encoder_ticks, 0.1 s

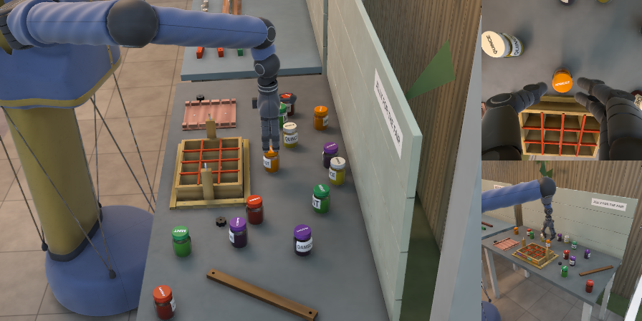R joints 107 29 -121 97 -66 12 -129, 804 -161 114, 0 0 -100, 27 -96 0, 52, tips 0 -38 176, 15 36 178, -15 36 178. Torso joints 694. Base. Camera 1213 -1734 1185, -25 78 -58, 96 27 -6
3266,2380,676,3150,1295,2186,576,52,0,-38,176,15,36,178,-15,36,178,694,0,0,2048

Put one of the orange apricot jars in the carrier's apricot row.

3264,2379,675,3149,1296,2182,576,52,0,-38,176,15,37,178,-15,36,178,694,0,0,2048
